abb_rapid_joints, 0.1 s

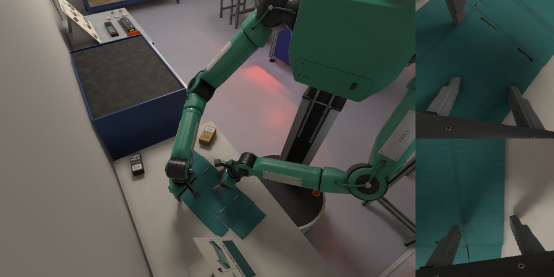R joints 29 32 -42 75 -136 86 -60, 576 -316 26, -8 -1 -100, 99 -10 -8, 71. L joints 42 -1 -92 72 -142 45 12, 452 -233 22, 16 -50 -85, -95 -32 1, 70. Torso joints 800. Camera 898 31 927, -53 -37 -76, -56 83 -1
T_ROB_R: MoveAbsJ [29.4,32.0,-42.4,74.6,-136.0,85.9,-60.1], vmax, fine, tool0;
T_ROB_R: g_MoveTo 71.0;
T_ROB_L: MoveAbsJ [42.2,-1.4,-92.0,71.7,-142.4,44.7,11.6], vmax, fine, tool0;
T_ROB_L: g_MoveTo 70.0;
Set_torso [800.0];

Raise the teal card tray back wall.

T_ROB_R: MoveAbsJ [29.4,31.3,-43.0,72.7,-136.7,84.5,-60.4], vmax, fine, tool0;
T_ROB_L: MoveAbsJ [41.4,-2.0,-92.3,69.4,-142.5,43.2,10.9], vmax, fine, tool0;
